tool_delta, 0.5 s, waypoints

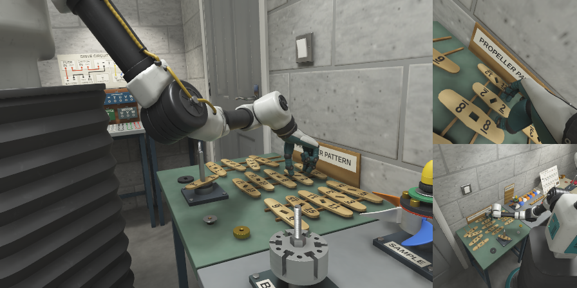R 225 282 809, -1 100 1, 91 1 42, 40, tips 15 19 125, 24 75 125, 6 75 125, -10 40 66, -21 40 59. Base. Camera 322, -2 22 97, 100 7 0

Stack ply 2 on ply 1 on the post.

R495511508500498515500t500500500i500500500m500500500r500500500l500500500 B500500500
